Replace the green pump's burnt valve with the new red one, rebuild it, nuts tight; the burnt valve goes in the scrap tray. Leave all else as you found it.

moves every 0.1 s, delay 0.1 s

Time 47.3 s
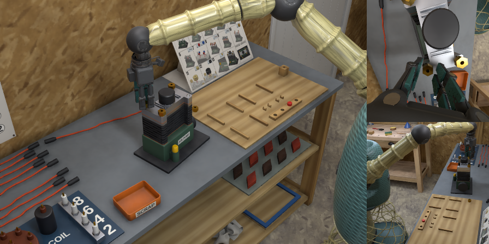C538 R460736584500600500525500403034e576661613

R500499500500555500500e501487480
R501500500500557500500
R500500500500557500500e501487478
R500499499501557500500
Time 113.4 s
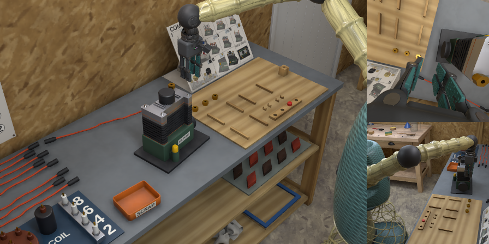C538 R498739632500600500420500440034e616668661

R474475467500540501500e476478465
R475483468500533500500e476484468
R477495471500528500500e477490472
R482503477500522501500e481494478
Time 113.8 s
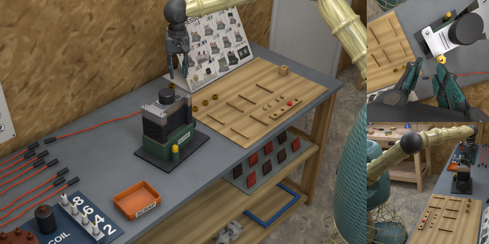C538 R487729618500600500400500494034e605658645

R488506484500515501500e488497486
R494505492500509500500e493500493
R498503497
hold
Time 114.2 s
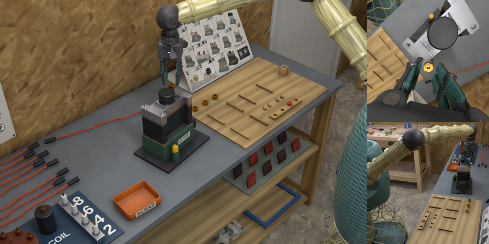C538 R482731612500600500401500515034e599657638

hold
hold
hold
R500504500500499501500
R500509499500498501500
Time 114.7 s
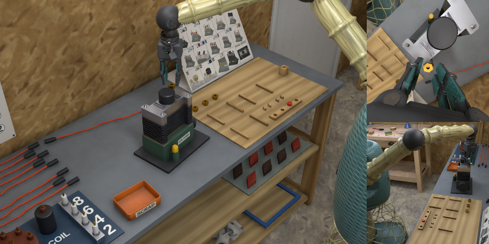C538 R482731612500600500401500514034e599657638

R500511499
R500510500
R500506500
R501503500500500500466
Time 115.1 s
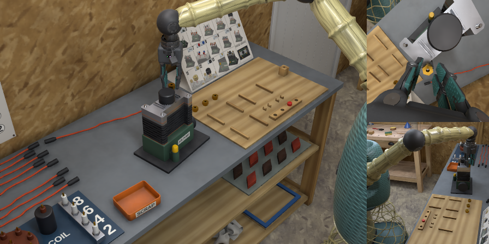C538 R482736612499600500401499512034e598658639

hold
R500500499
hold
R500500499500498500500
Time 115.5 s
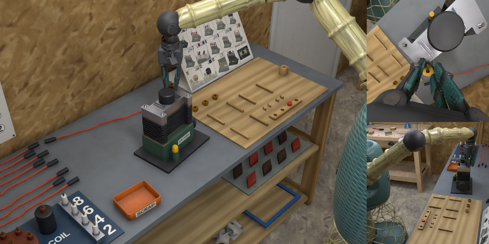C538 R482737612499600500401499512023e598658639

R500500499500486500500e499506506
R500500500500471500500
R500500500500458500500e499515513
R500500500500450500500e498519515
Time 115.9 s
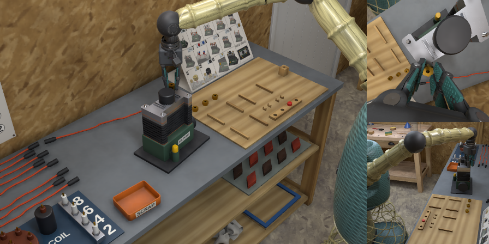C538 R482737612499600500400499490022e598660641

R500500500500446499500e498520515
R500500499500445499500
R500500499500447500500e498517512
R500500499500448500500
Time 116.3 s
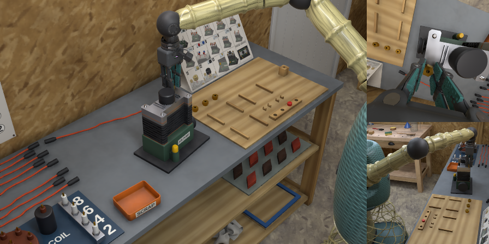C538 R482736612500600500437500422022e597668647

R500500500500448500500e498517510
R500500500500448499500
R500500500500449499500e497517509
R500500499500449500500
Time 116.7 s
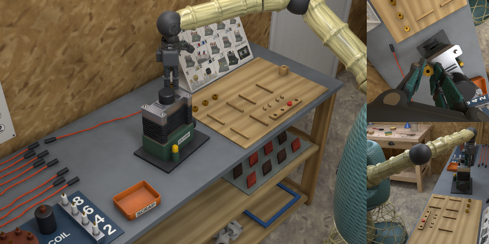C538 R482736612500600500512500401022e596674651

R500500500499448500500e498515508
R500500500499448500500
R500500499500449500500e498514506
R500500499500449500500
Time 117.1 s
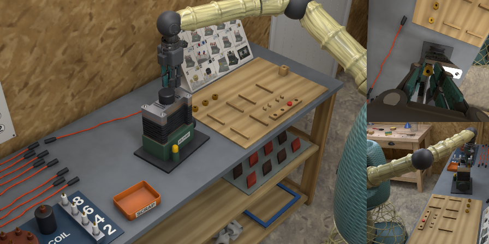C538 R482736612500600500579500438022e596681654

R500500499500448499500e497514505
R500500499500448499500
R500500500499448499500e499513505
R500500500499448500500
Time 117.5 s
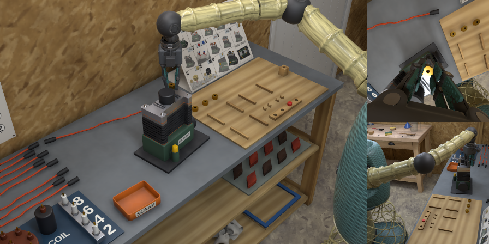C538 R482736612500600501599500512022e594686656

R500500500500448500500e498513504
R500500499500449500500
R500500499500450500500e497511503
R500500499500453500500
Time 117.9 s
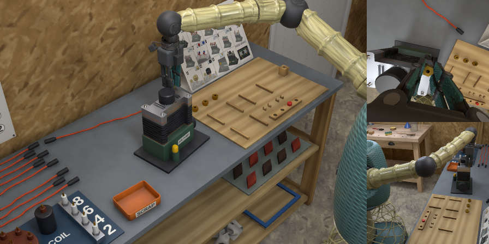C538 R482736612500600500562500579022e594691658

R500500499500459499500e498509502
R500500499500468499500
R500500499500478499512
R500500499500489500500
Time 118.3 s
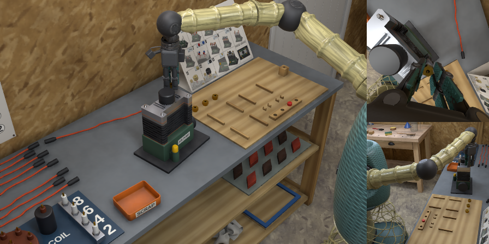C538 R482736612500600500504500600022e593695659

hold
hold
R500500500
hold
hold
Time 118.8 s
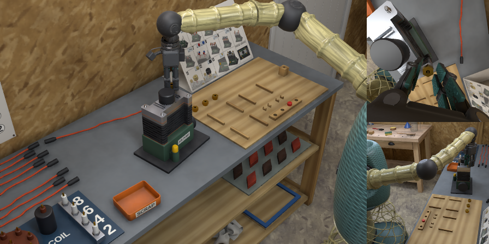C538 R482736612500600500495500600034e593695659

R501499500500515500500e500499500
R500499499500531500500
R500500499500541500500e502493498
R500500500500547500500
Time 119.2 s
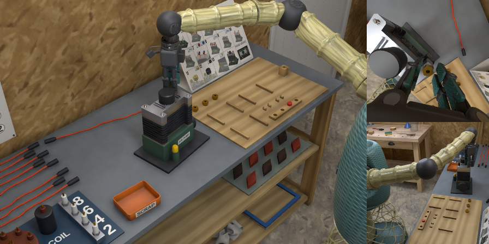C538 R482736612500600500525500597034e593694659

R500500500500549500500e502492498
R500499500500550500500
R500500500500550500500e503491498
R500500500500550501500
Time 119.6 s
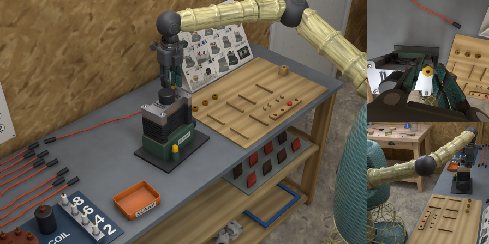C538 R482736612500600500585500553034e594690657

R500500500501551501500e503490497
R501499499500552500500
R500499499500552500500e502489496
R500499500500552500500
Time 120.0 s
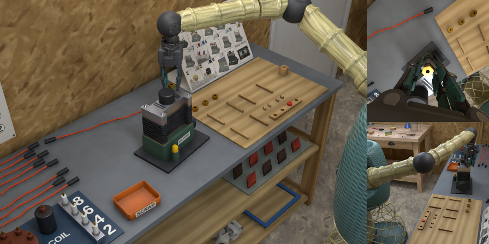C538 R482736612500600500598500478034e595685656

R500500500500553500500e502488495
R500499500500553500500
R500499499500552500500e502486493
R500500499500552500500
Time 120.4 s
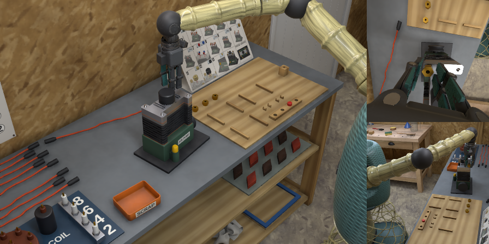C538 R482736612500600500552500414034e596679654

R500500500500553500500e502486493
R500499500500553500500
R500499500500552500500e502485491
R500499499501552500500e502486491
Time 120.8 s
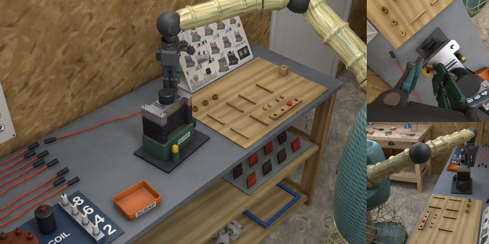C538 R482737612500600500474500403034e597672650

R500500499501553500500
R500500500500553500500e503484489
R501499500500552501500
R500500500500553501500e502483487
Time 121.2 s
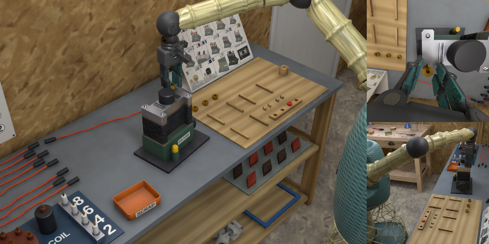C538 R482737612500600500412500452034e597666645

R500499499500554500500
R500499500500551500500e500484485
R500499500500546500500
R500500500500538500500e501488488
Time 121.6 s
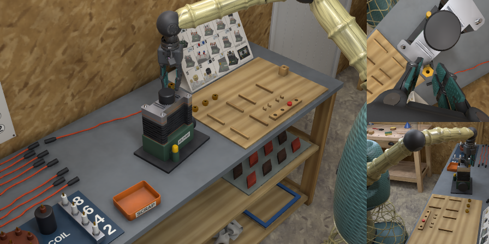C538 R482737612500600500404500528034e598658639

R500499500500528500466
R500500499500516500500
hold
hold
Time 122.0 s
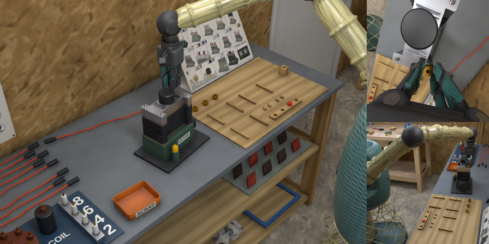C538 R482736612500600500420500560022e598654634

hold
R501500500500489500500
R501500500500475500500e500510510
R500500500500461500500
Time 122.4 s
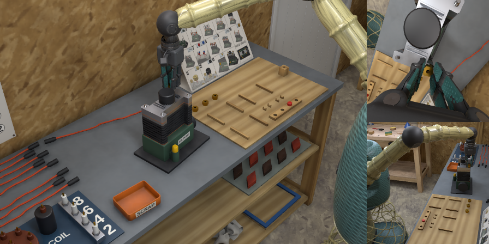C538 R482736612500600500413500550022e598654635

R500500500500450500500e499518518
R500500500500446500500
R500500500500446500500e499520518
R500500500500446500500
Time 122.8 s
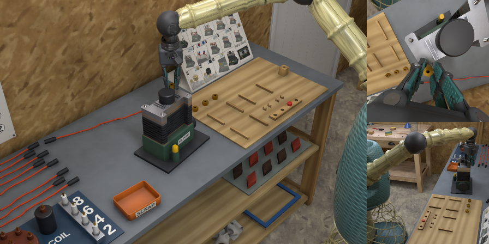C538 R482736612500600500402500479022e598660641

R500501500499447500500e498519514
R500501500500447500500e498519514
R500501500500447500500
R500501500500447499500e497518511
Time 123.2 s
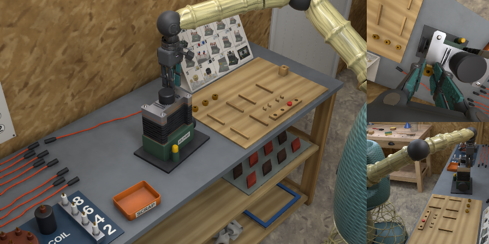C538 R482736612499600500448500415022e597669648

R500501500500447499500
R500501500500447499500e497517509
R500501500500447500500
R500501500499447500500e498516508
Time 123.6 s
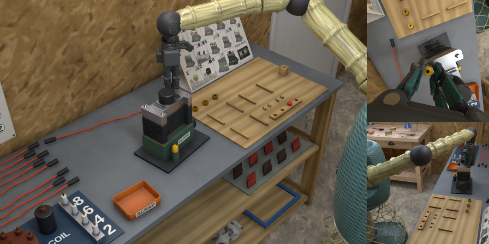C538 R482736612500600500526501403022e596676652

R500501500499447499500e497518508
R500501500500447499500
R500501500500448500500e498513506
R500501500500449500500
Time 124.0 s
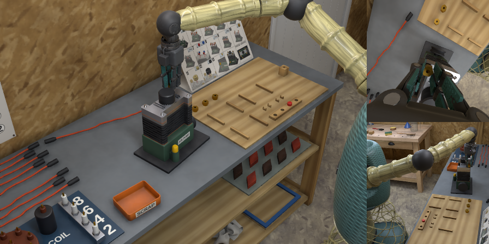C538 R482736612500600500588500452022e595681654

R500501500500450500500e497514505
R500501500500450499500
R500501500500450499500e497513504
R500501500500450500500
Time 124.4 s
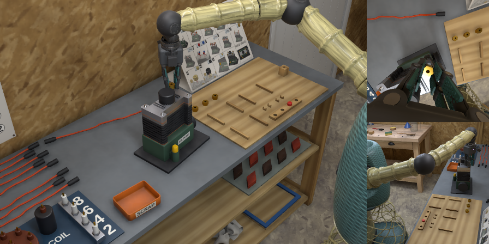C538 R482736612500600500596500526022e594687656

R500501500499449499500e497512503
R500501500500449499500
R500501500500451500500e498511503
R500501500500454500500
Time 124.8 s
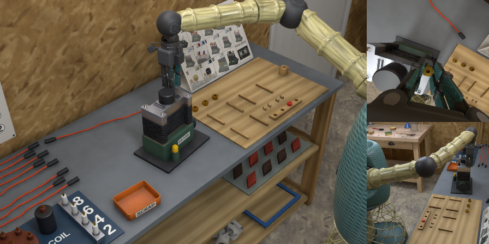C538 R482736612500600500551500586022e593691658

R500501500500459500500e497509502
R500501500500468500500
R500501500500479500512
R500501500500490499500
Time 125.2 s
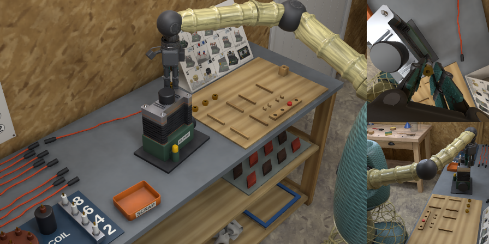C538 R482736612499600500498500600022e593695659

hold
hold
hold
hold
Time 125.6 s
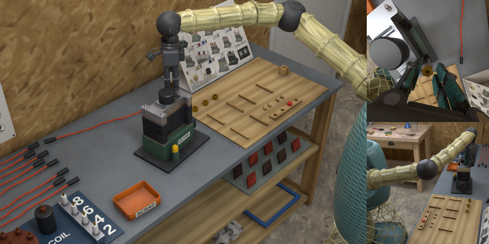C538 R482736612500600500493500600034e592695659

hold
R500500499500515501500e501500501
R500500499500530501500
R500499500500541500500e505478494
R500499500500548500500
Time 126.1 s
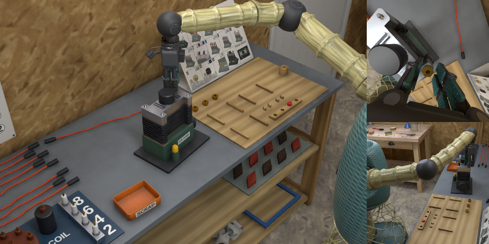C538 R482736612499600500515500599034e593694659

R500499499500551500500
R500500500500551500500e503489497
R500500501500551500500
R500500500500551500500e503489496
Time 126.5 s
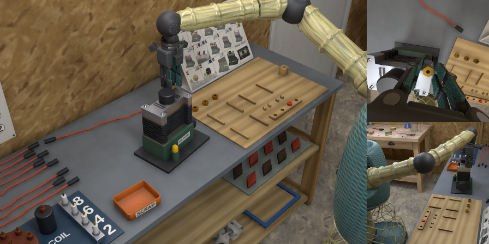C538 R482736612500600500579500562034e594685656

R501499499500552500500
R500500499501552500500e502488495
R500499499501551500500
R500500499500551501500e503487494
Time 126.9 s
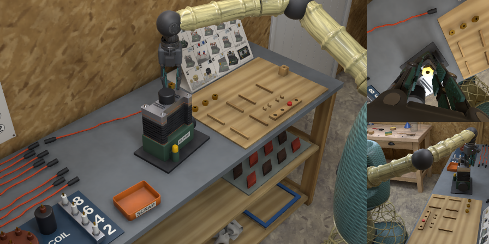C538 R482736612500600500599500487034e596680654

R500499500500551501500
R500499500500551500500e502487493
R500499500500552500500
R499501499500553500500e502485491
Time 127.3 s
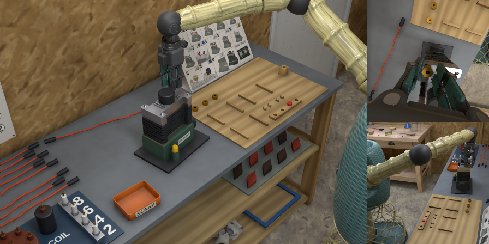C538 R483736612500600500562500421034e597674651

R500499499500554500500
R500500500500554500500e502484489
R500499500500554500500
R500499500500554500500e502483487
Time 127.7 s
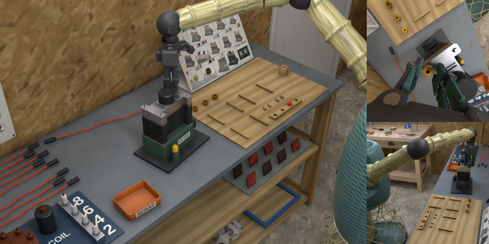C538 R482737612500600500485500401034e597667646

R500498499501554500500
R500499499501554500500e502483485
R501499499500554500500
R500500500500554501500e502482482
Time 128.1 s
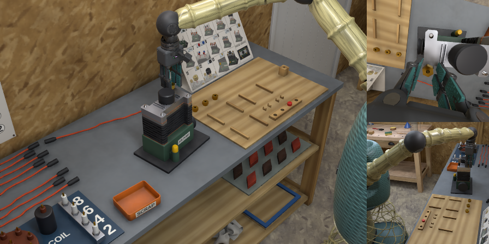C538 R482736612500600500417500445034e598659639

R500500500500551501500
R500499499500547500500e500484482
R500499500500540500500
R500500500500529500500
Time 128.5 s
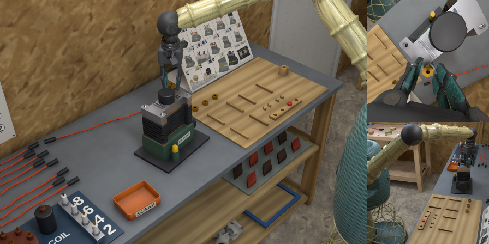C538 R482736612500600500402500519034e598651631

R500500500500519500466
Re500499497
hold
R501500500500500500500
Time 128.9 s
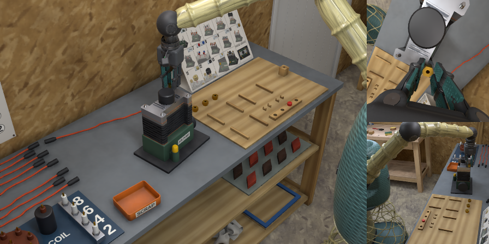C538 R482736612500600500412500548023e598648627

R500500500500493500500
R500500500500480500500
R500500500500466500500e501512517
R500500500500454500500
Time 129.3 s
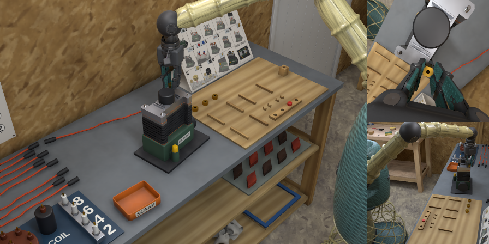C538 R482736612500600500407500536022e598649629

R500500500500448500500e500519522
R500500500500447500500
R500500500499446500500e499521521
R500500500500445499500
